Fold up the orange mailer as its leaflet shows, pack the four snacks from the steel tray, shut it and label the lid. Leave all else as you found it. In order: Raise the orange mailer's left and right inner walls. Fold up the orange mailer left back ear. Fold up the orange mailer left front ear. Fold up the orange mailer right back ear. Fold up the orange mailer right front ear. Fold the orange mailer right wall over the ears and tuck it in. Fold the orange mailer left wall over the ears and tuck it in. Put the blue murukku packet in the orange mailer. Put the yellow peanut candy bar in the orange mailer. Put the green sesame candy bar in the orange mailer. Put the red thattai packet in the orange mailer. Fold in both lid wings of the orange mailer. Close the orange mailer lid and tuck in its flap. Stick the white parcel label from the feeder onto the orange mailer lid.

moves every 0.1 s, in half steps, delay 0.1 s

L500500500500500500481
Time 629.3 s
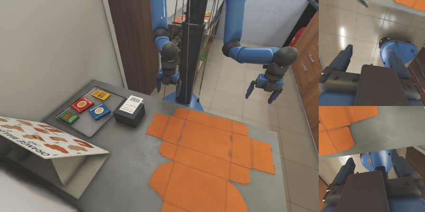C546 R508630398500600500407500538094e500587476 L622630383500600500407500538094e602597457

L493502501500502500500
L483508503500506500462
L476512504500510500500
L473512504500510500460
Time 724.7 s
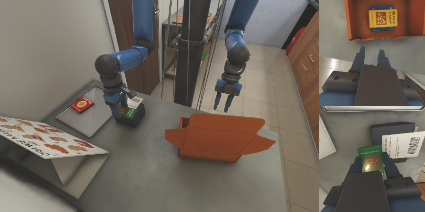C546 R460622358500600501531500595054e479582433 L565623359484590460407500537035e598572459

R623500470500494497500
R623498470500494497500
R624500469499494499500
R624500469499492499500
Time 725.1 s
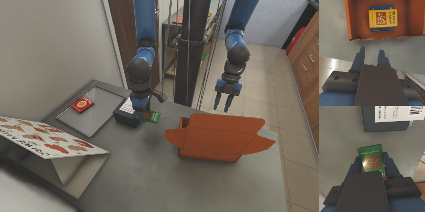C546 R487622351500600500526500596054e483581428 L565623359484590460407500537035e598572459

R624498466499492499500
R623498464500492497500
R623500462501492499500
R622500460500492500500
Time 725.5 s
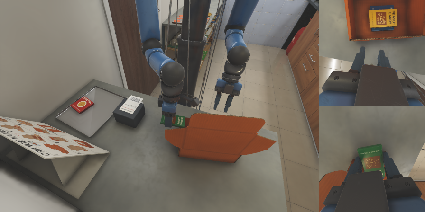C546 R514622344500600501520499598054e492577417 L565623359484590460407500537035e598572459

R620500462499492499500
R612512464499492499500
R595522470499494499500
R557516483
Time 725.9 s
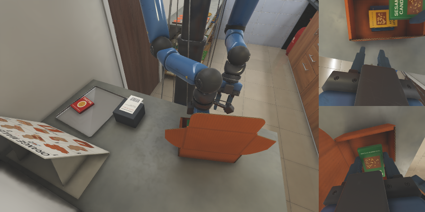C546 R539625336499600501515500599054e504570406 L565623359484590460407500537035e598572459

R520504494
hold
hold
hold
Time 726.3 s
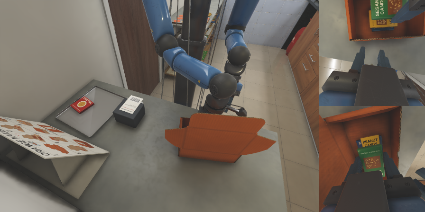C546 R544626335500600500514500599054e505569405 L565623359484590460407500537035e598572459

hold
R501526499
R500554500
R499562501
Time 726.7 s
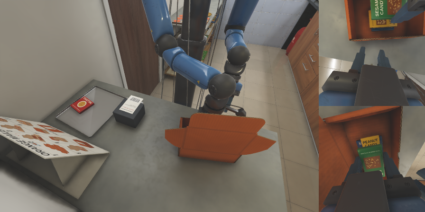C546 R544630335500600500514500599054e505569405 L565623359484590460407500537035e598572459

R499558501
R500542500
R500524500
R500512500
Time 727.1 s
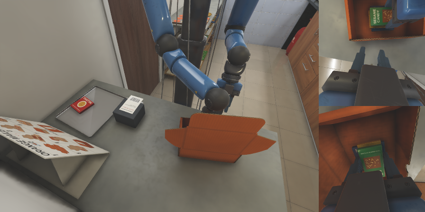C546 R543641335500600500514500599054e506568404 L565623359484590460407500537035e598571459

R500508500500500500512
hold
hold
hold
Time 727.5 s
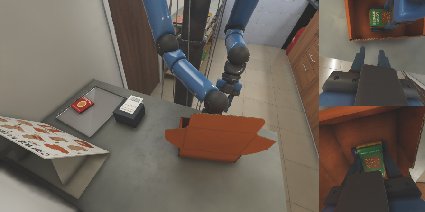C546 R543643335500600500514500599066e506568403 L565623359484590460407500537035e598571459

hold
hold
R500448500
R494402503
R462404513
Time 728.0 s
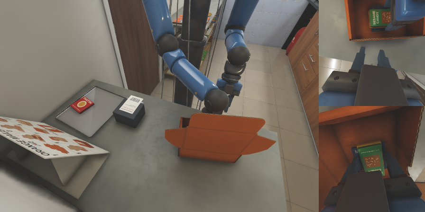C546 R543635334500600500514500599066e505569405 L565623359484590460407500537035e598571459

R426430526
R402462533
R390488537
R383500538
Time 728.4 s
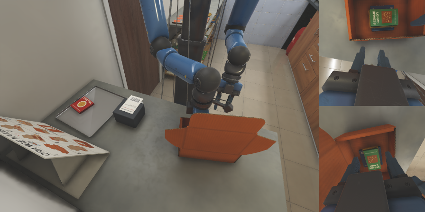C546 R527622340500600500514500599066e495576415 L565623359484590460407499537035e598572459

R386500538501500501497
R395500534
R411500530
R448502518500500500497
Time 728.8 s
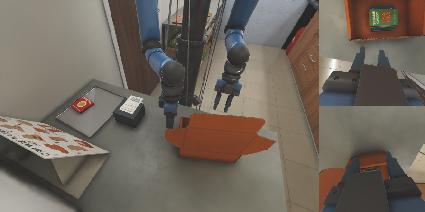C546 R503622347500600500514500599063e486580425 L565623359484590460407500537035e598572459

R482500507
R499500501501500501497
hold
R500500500500500500497
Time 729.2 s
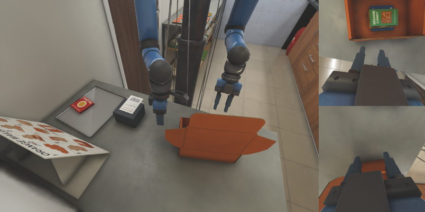C546 R499623349501600500514500599058e485580426 L565623359484590460407500537035e598571459

hold
R500500500500500500497
hold
R500498500500500500497
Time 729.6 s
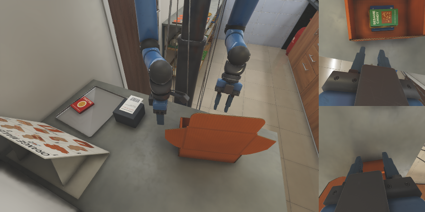C546 R499623349501600500514500599052e485580426 L565623359484590460407500537035e598572459

hold
R500500500500500500497
hold
R500500500500500500497
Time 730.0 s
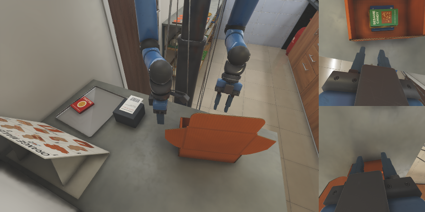C546 R499622349501600500514500599046e485580426 L565623359484590460407500537035e598572459

hold
hold
R500500500500500500497
hold
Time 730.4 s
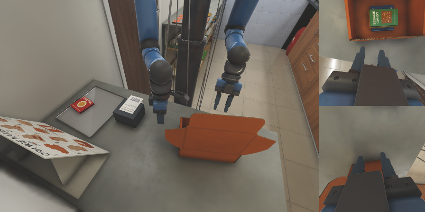C546 R499623349501600500514500599040e485580426 L565623359484590460407500537035e598572459

R500500500500500500497
hold
R500498500500500500497
hold
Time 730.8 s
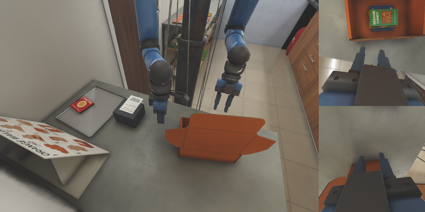C546 R499623349501600500514500599034e485580426 L565623359484590460407500537035e598572459

R500500500500500500497
hold
R499500501500500500497
hold
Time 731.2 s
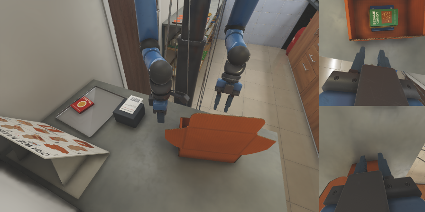C546 R499623349501600500514500599028e485580426 L565623359484590460407500537035e598572459

R500498500500500500497
hold
R500500500500500500497
hold
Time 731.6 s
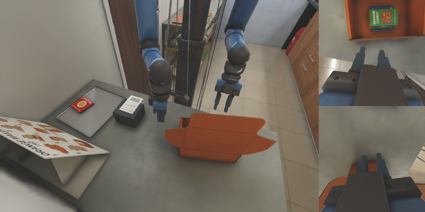C546 R499622349501600500514500599022e485580426 L565623359484590460407500537035e598572459

R501500501500500500497
hold
R500500500500500500497
hold
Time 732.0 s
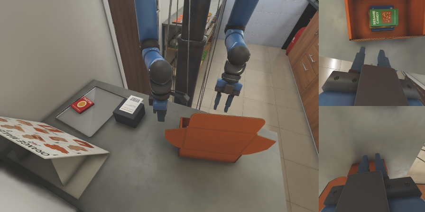C546 R499623349501600500514500599016e485580426 L565623359484590460407500537035e598572459

R500498500500500500497
hold
R500500500500500500497
hold
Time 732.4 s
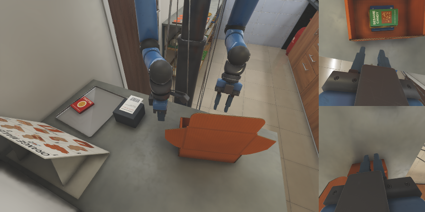C546 R499622349501600500514500599009e485580426 L565623359484590460407500537035e598572459

R500500500500500500497
hold
R500500500500500500497
hold
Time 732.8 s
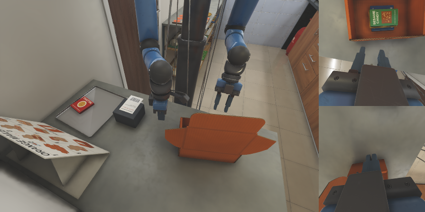C546 R499623349501600500514500599000e485580426 L565623359484590460407500537035e598572459

hold
B500497497
B500488491
B499476481
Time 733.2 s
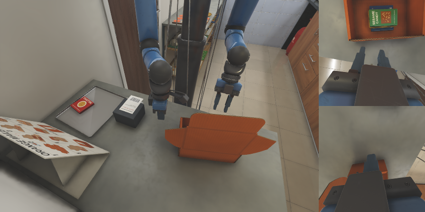C546 R497623350500600501515499599000e483580427 L563623359483590461407499538035e596571459

B499465472
B498456465
B498451461
B497449459
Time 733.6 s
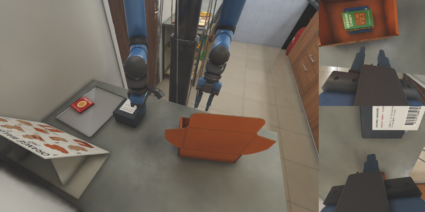C546 R468623361501600500525499597000e464580439 L535623364480590463412499547035e580572459

B498452460
B498457464
B498465470
B499474478
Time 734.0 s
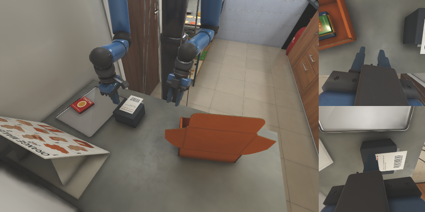C546 R440623377501600500536499593000e445580454 L507623372476590465417500556035e562572462

B500486488
hold
hold
R507498496
